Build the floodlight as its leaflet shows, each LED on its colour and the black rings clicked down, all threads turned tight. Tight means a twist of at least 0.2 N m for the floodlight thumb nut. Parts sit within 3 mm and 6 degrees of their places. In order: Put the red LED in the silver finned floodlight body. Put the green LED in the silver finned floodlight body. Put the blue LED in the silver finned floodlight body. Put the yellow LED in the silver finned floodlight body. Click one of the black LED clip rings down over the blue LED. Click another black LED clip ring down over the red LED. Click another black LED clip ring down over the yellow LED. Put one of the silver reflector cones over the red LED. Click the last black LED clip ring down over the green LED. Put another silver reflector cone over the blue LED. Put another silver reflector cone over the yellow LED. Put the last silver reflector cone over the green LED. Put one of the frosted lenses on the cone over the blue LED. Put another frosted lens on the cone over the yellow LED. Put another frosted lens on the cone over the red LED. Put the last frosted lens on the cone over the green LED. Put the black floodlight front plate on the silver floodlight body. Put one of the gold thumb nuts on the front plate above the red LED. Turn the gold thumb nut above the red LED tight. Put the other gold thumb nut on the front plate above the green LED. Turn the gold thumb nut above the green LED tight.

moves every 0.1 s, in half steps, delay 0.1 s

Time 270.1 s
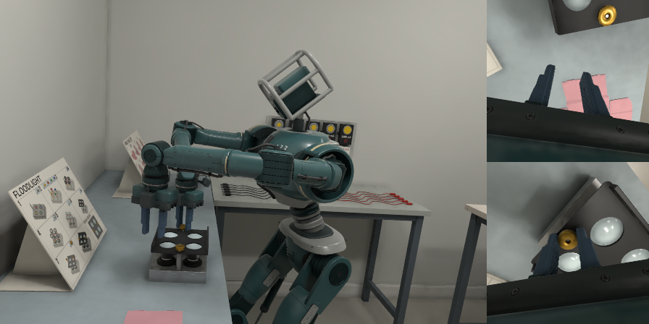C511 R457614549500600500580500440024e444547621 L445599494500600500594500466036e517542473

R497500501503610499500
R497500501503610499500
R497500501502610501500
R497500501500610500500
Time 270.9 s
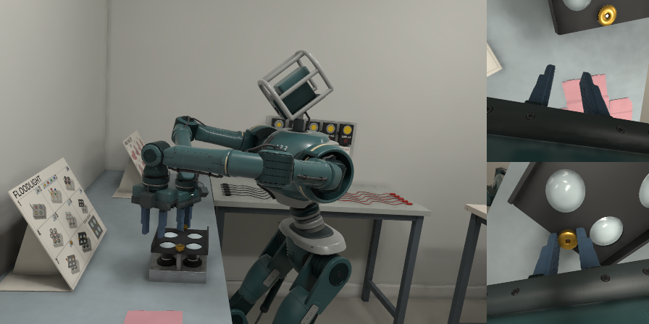C511 R457614548500600500441500420024e445543621 L445599494500600500594500466036e517542473

R499500502500610500500
R499500502501610498500
R499500502501610498500
R499500502503608499500e505480496
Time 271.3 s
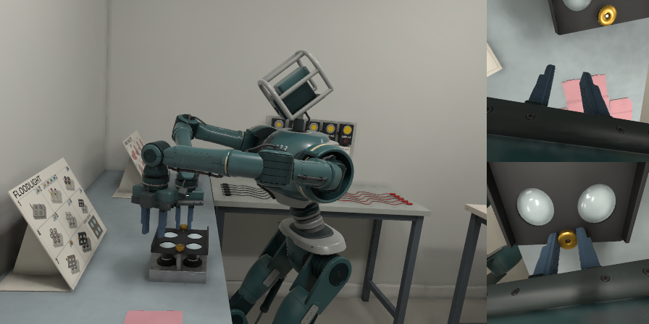C511 R457614548500600499401500485024e445541620 L445599494500600500594500466036e517542473

R499500502503610499500
R501500503503610499500
R501500503502610501500
R501500503502608501500
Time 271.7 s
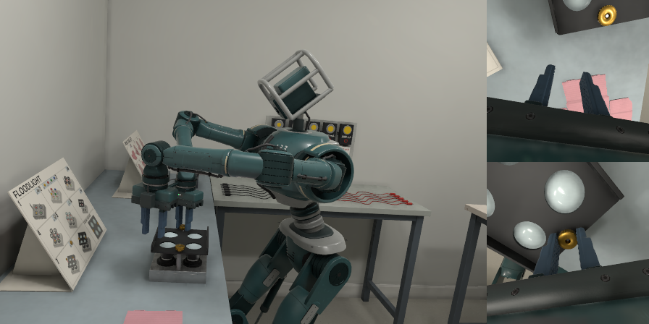C511 R457614548500600500420500560024e446538619 L445599494500600500594500466036e517542473

R501502503501610498500
R501502503501610498500e508478496
R501502503501610498500
R501502503503608499500
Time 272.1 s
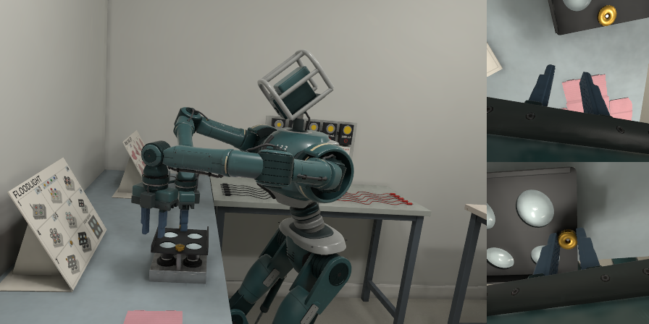C511 R457614549500600499485501599024e447534619 L445599494500600500594500466036e517542473

R501502503503608499500
R502502501503610499500
R502502501501610498500
R500502500501606498500
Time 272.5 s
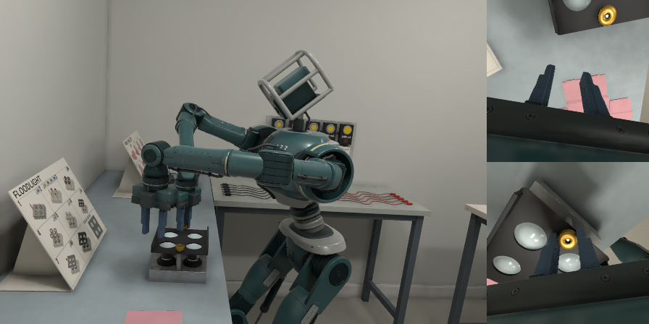C511 R457614549500600500560501580024e449530617 L445599494500600500594500466036e517542473

R500502500501574498500
hold
R500502500500506500500
hold
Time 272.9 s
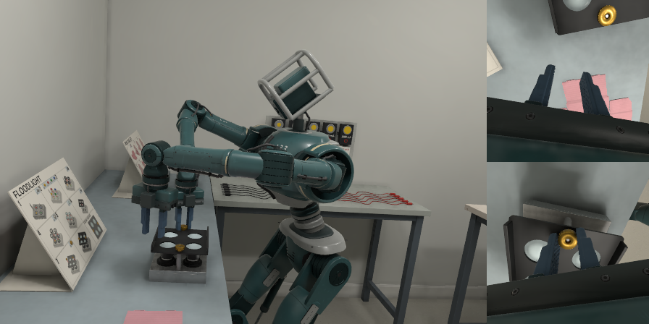C511 R457614549500600500587500548024e450528616 L445599494500600500594500466036e517542473

R500502500500500500500
R500502500500500500510
R500502500500500500508
R500500500
hold
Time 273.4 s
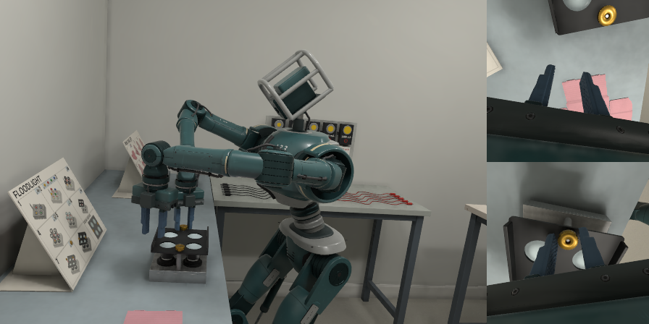C511 R457615549500600500588500548032e450528616 L445599494500600500594500466036e517542473

R500498500500496500500
R500500500500464500500
R500500500500422500500
R500500500500398500500
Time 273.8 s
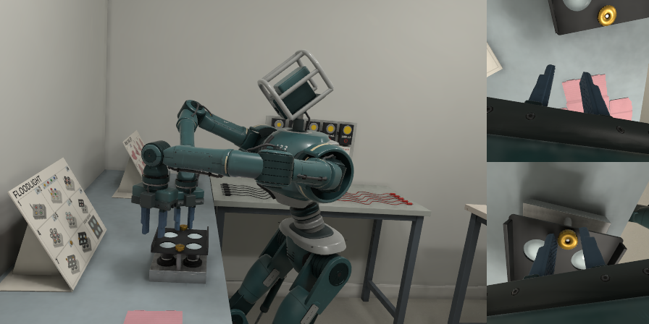C511 R457614549500600500583500556032e450528616 L445599494500600500594500466036e517542473

R500500500500392500500
R500500500499390502500
R500500500497392501500e494514505
R500500500500392500500
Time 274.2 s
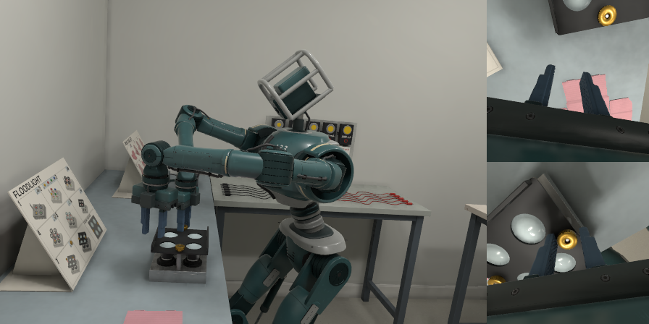C511 R457614549500600500522500598032e448533618 L445599494500600500594500466036e517542473

R500500500500390500500
R500500500499390502500
R499500502497392501500
R500500500500390500500
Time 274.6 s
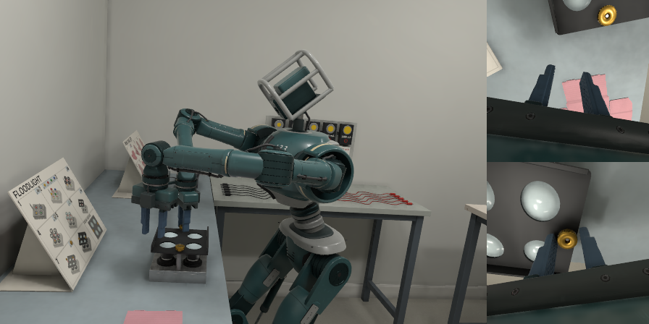C511 R457614549500600500447500585032e447536619 L445599494500600500594500466036e517542473

R500500500500390500500e497510501
R501500498500390500500
R500500500499392502500
R500500500497392501500
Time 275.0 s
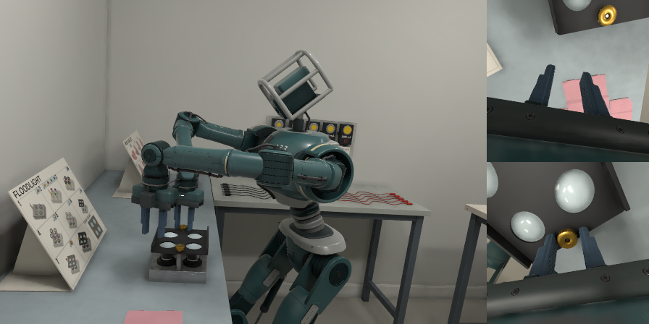C511 R457614549500600500402500522032e446539620 L445599494500600500594500466036e517542473

R500500500498390499500
R500500500500390500500
R500500500499390502500e499506497
R500500500499392502500
